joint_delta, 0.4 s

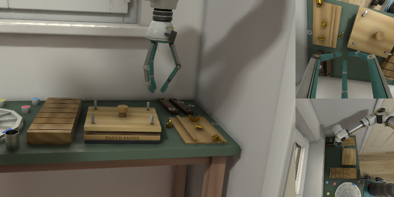R joints 51 59 -70 98 69 -78 -46, 535 -386 105, 0 2 -100, 12 99 2, 25, tips 0 -19 200, 16 10 200, -16 9 200. Torso joints 483. Base. Camera -451 -380 380, 95 2 -30, 4 -100 5

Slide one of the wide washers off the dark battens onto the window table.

R513409505270500535460501t500500500i500500500m500500500 B500500500
